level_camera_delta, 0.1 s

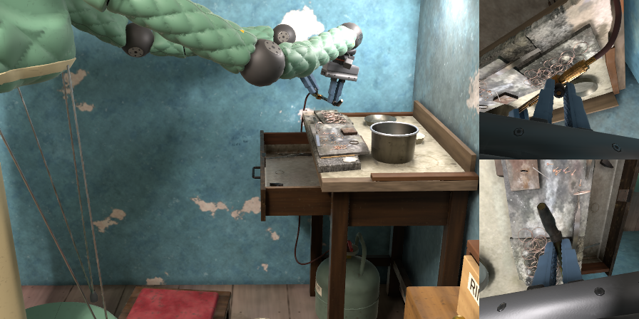R 296 459 1800, -21 98 -5, -95 -22 -24, 9. L 247 449 1916, 50 85 -16, 63 -24 73, 14. Camera 575, -1 34 94, 100 3 0

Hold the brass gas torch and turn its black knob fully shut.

R500500500500500500491 L499500500500500500486
